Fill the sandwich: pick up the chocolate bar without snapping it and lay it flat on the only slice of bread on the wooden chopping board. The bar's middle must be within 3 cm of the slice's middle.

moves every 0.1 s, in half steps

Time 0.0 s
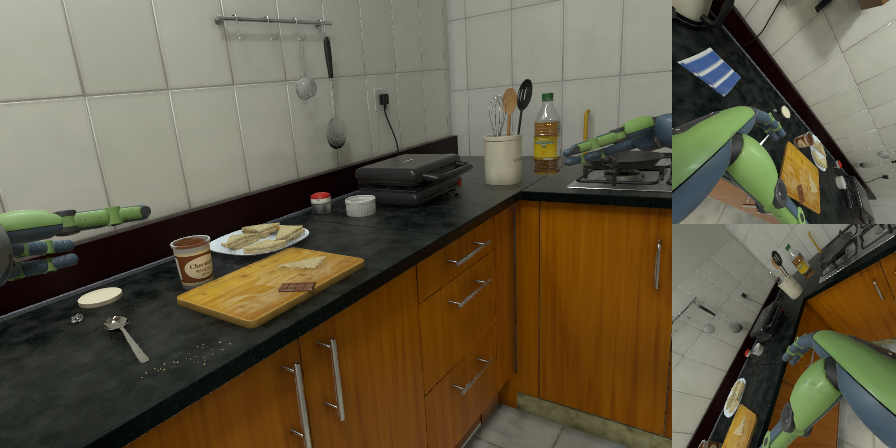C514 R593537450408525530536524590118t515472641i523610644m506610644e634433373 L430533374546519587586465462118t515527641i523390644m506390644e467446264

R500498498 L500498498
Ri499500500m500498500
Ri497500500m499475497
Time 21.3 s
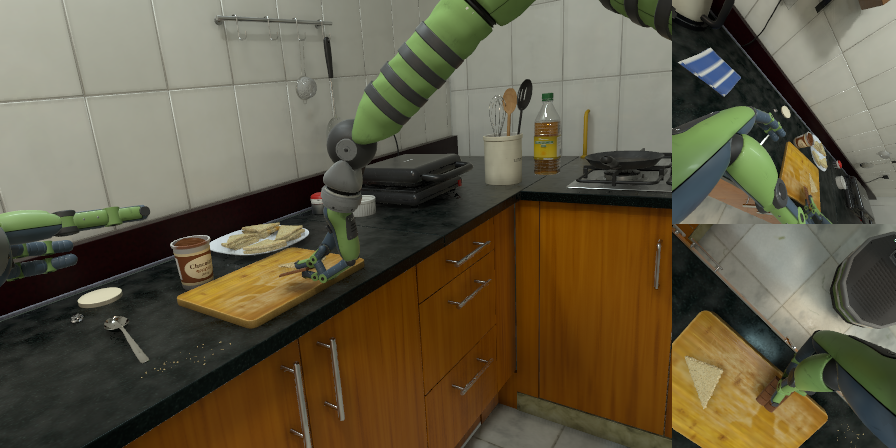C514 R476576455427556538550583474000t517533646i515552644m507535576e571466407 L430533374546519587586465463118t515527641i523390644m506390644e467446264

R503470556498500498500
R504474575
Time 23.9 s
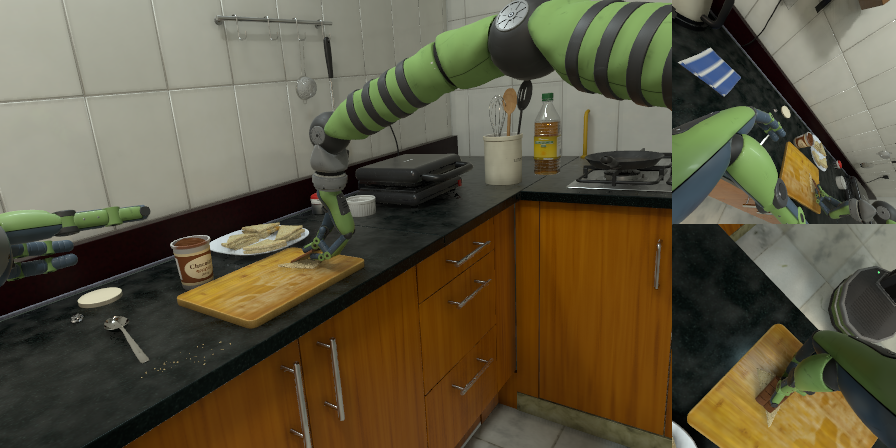C514 R477579486438571532563570467000t517532646i515553644m507535577e563492416 L430533374546519587586465463118t515527641i523390644m506390644e468446264

R511498493495500492500t499497501i500503500
R513502493497500494500t499490500i500508499m500499501
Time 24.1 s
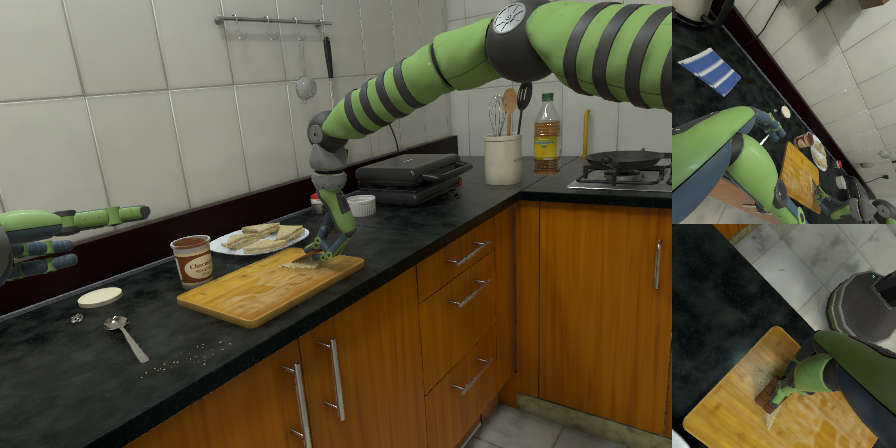C514 R478579485440574531565568466000t517531647i515555644m507535577e562493415 L430533374546519587586465463118t515527641i523390644m506390644e468446264

R517504491t498489500i500509499m500499502
R521500490t498496500i500501500m500500502
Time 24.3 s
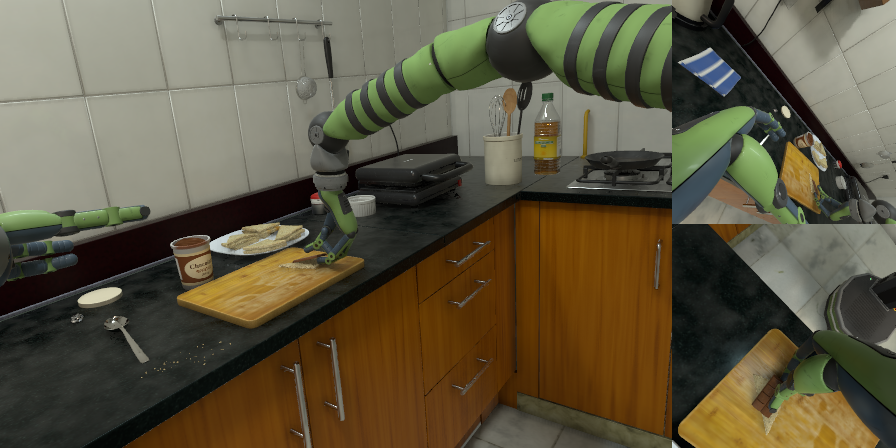C514 R479580484440574531566567466009t517524647i515561644m506534578e562493415 L430533374546519587586465463118t515527641i523390644m506390644e468446264

R527494486502500504500t498495499i500503500m500500503
R532488483505500508500t499491499i500506500
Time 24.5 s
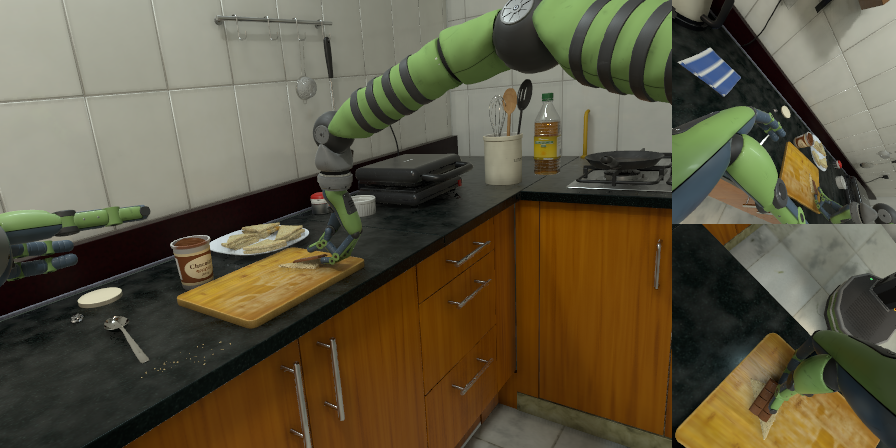C514 R481580483440573531565568466009t516524647i515561644m506534580e564490416 L430533374546519587586465462118t515527641i523390644m506390644e468446264

R542478477507500513500m500500502
R551466472509500517500m500500502
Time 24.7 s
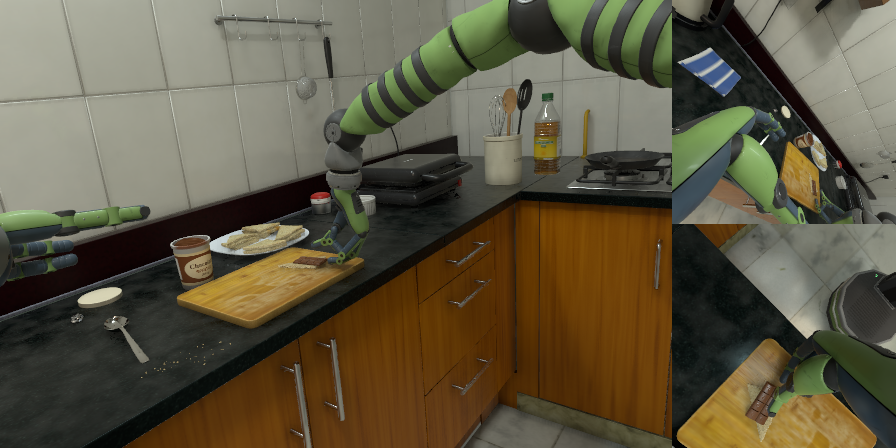C514 R484578482437570533562571468015t517519647i515567644m506533581e569485416 L430533374546519587586465462118t515527641i523390644m506390644e468446264

R559450467510500521500
R563440465510500521500m500501501
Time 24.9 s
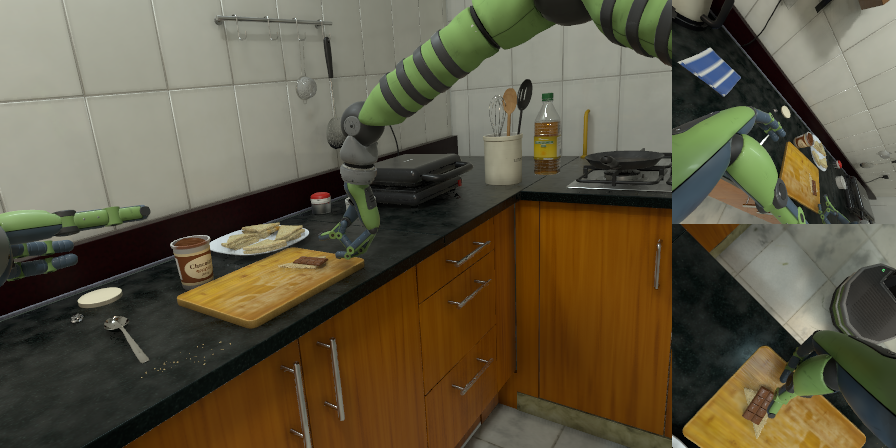C514 R489573479432565535557576470016t517518647i515567644m506533581e577477416 L430533374546519587586465462118t515527641i523390644m506390644e468446264

R561436467508500519500
R553442470507500515500m500501501
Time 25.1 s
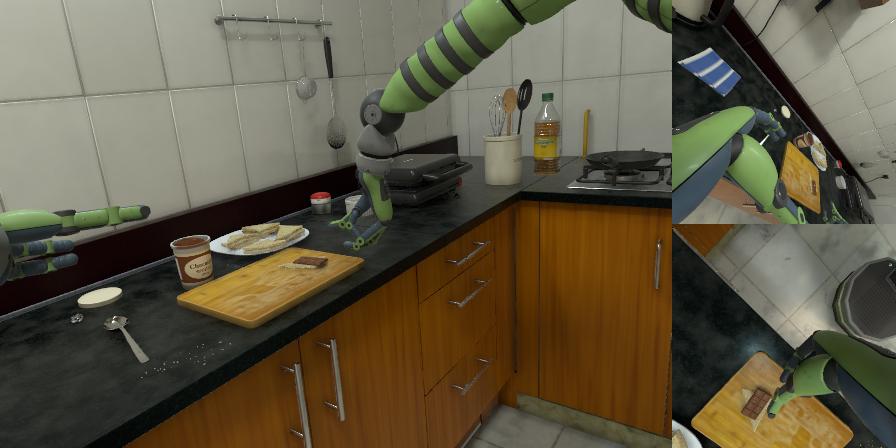C514 R494567477429560537553580472017t517518647i515567644m506533581e585469414 L430533374546519587586465462118t515527641i523390644m506390644e468446264

R542452477
R530462482t499496498
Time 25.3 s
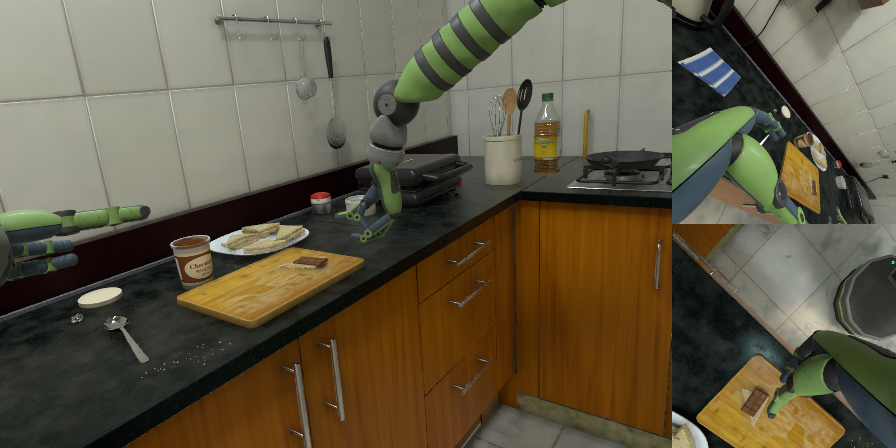C514 R498563475428558538551582473017t517518647i515567644m506533582e590463412 L430533374546519587586465462118t515527641i523390644m506390644e467446264

R517474489
hold
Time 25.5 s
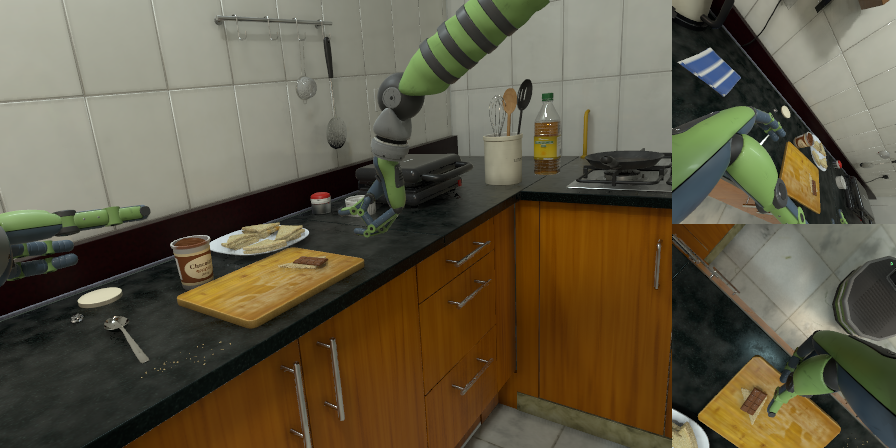C514 R499561474428557538551582473015t517520647i515567644m506533582e592461410 L430533374546519587586465462118t515527641i523390644m506390644e467446264

hold
R502498498
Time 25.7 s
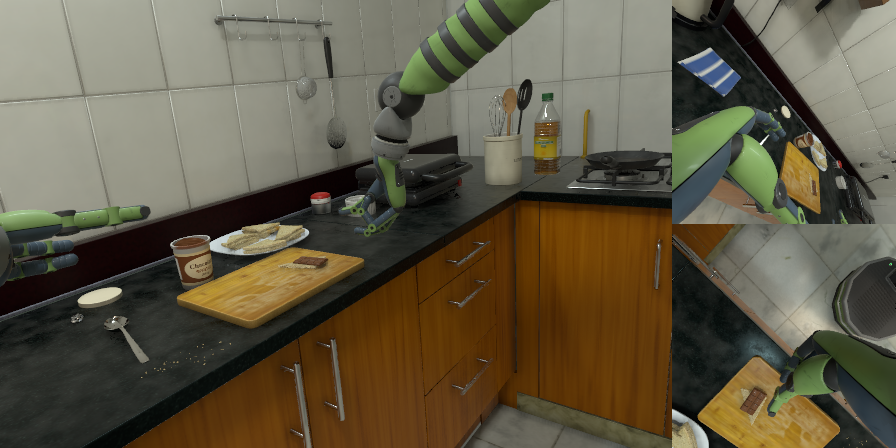C514 R499561474428558538551582473015t517520647i515567644m506533582e592461410 L430533374546519587586465462118t515527641i523390644m506390644e467446264

hold
hold
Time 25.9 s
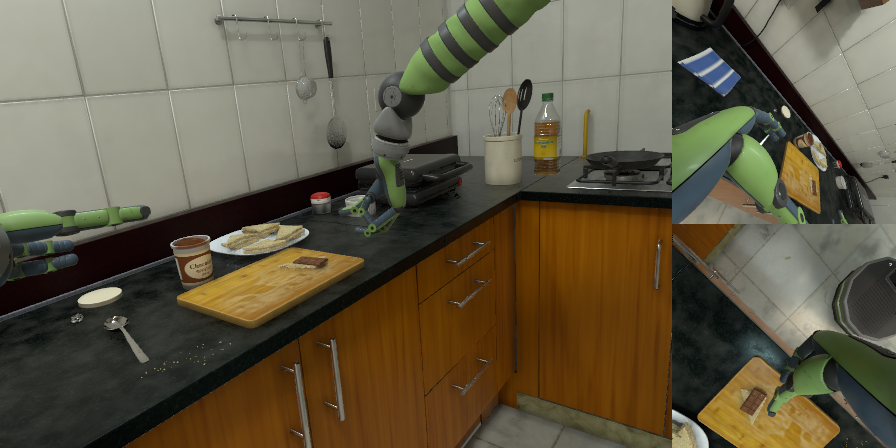C514 R499561474428558538551582473015t517520647i515567644m506533582e592461410 L430533374546519587586465462118t515527641i523390644m506390644e468446264

hold
hold
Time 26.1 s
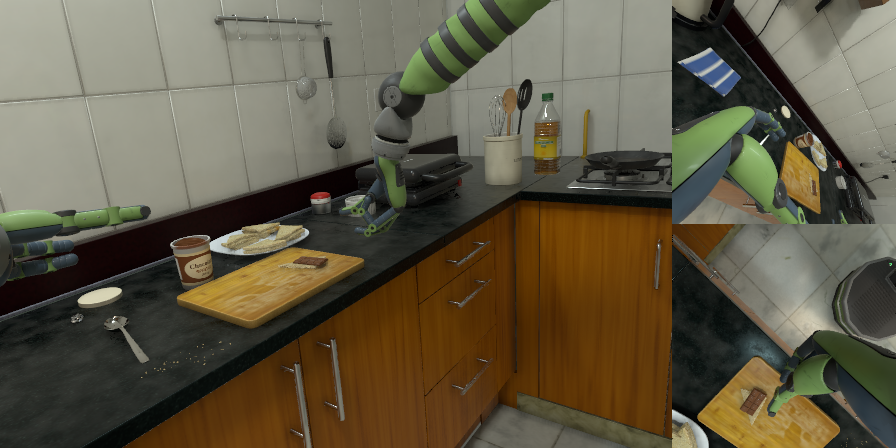C514 R499561474428558538551582473015t517520647i515567644m506533582e592461410 L430533374546519587586465463118t515527641i523390644m506390644e468446264

hold
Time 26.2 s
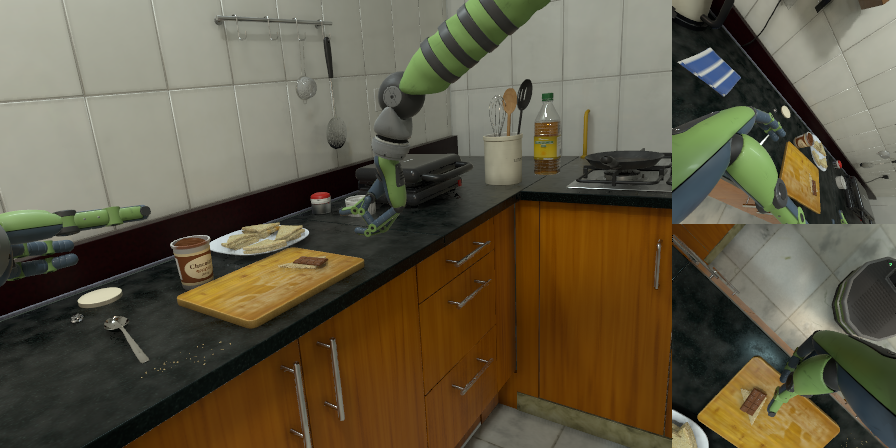C514 R499561474428558538551582473015t517520647i515567644m506533582e592461410 L430533374546519587586465463118t515527641i523390644m506390644e468446264

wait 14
Rm500501501
done
